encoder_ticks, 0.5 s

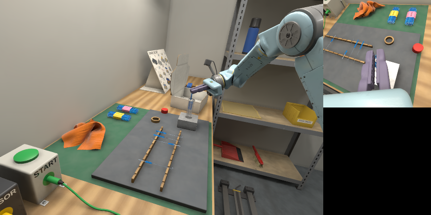R joints 39 33 -30 99 53 105 18, 477 -369 173, 85 39 -36, 42 -91 1, 4. Torso joints 373. Base. Camera 451 318 364, 20 -90 -39, -96 -25 10
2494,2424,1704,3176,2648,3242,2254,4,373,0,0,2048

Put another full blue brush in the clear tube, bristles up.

2494,2444,1706,3193,2660,3236,2223,20,374,0,0,2048
